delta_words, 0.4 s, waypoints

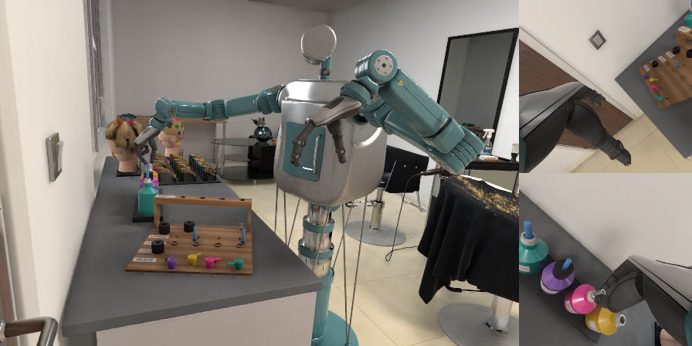R -428 301 1328, 15 99 7, -94 16 -30, 1, tips 16 36 124, 16 59 125, 7 45 63. L 139 138 723, 0 100 0, 93 0 36, 96, tips 15 12 123, 21 -106 124, 4 -106 125. Base. Camera 476, 1 24 97, 100 -6 0

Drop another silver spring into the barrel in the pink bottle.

R left 2 down 5 away 1 tipaway 0 close 1t499508497i501491497m500500500 L right 0
